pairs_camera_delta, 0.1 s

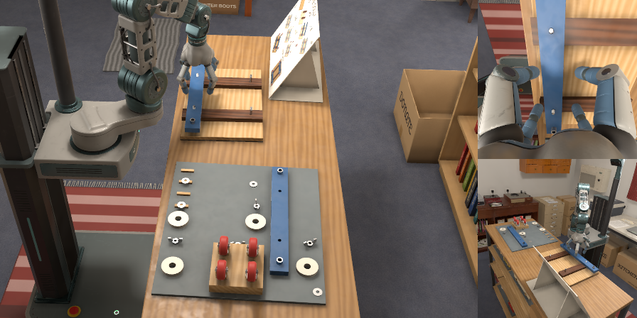R -136 -258 2103, -2 75 66, 70 48 -52, 93, tips 0 -56 158, 55 0 157, 0 56 157, -56 0 157. Base. Camera 1308, 2 -75 -67

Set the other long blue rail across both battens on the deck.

position x=+26 y=+39 z=-45 rotation rx=-0.1 ry=-0.1 rz=+0.2 grip=+1 thumb thumb_x=+0 thumb_y=+1 thumb_z=+0 index index_x=+0 index_y=+0 index_z=+0 middle middle_x=+0 middle_y=+0 middle_z=+0 ring ring_x=-1 ring_y=+0 ring_z=+0 | base forward=+0 left=+0 turn_left=+0.0
